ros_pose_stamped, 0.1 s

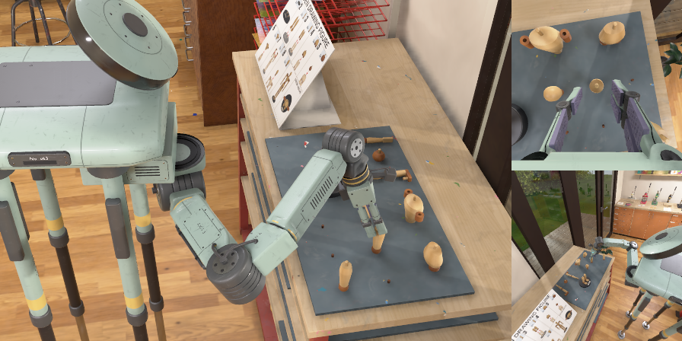R 685 -98 117, 38 -2 -93, -5 -100 1, 49. Base. Camera 348 -1246 1293, 4 75 -66, 100 -5 1
pose: {position: {x: 0.6851, y: -0.0979, z: 0.1171}, orientation: {x: 0.981, y: -0.025, z: 0.192, w: 0.008}}
gripper: {position: 0.0488}
base: {forward: 0.0000, left: 0.0000, turn_left: 0.000}

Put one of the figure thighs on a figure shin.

pose: {position: {x: 0.6871, y: -0.0980, z: 0.1111}, orientation: {x: 0.981, y: -0.026, z: 0.192, w: 0.003}}
base: {forward: -0.0001, left: -0.0001, turn_left: 0.000}
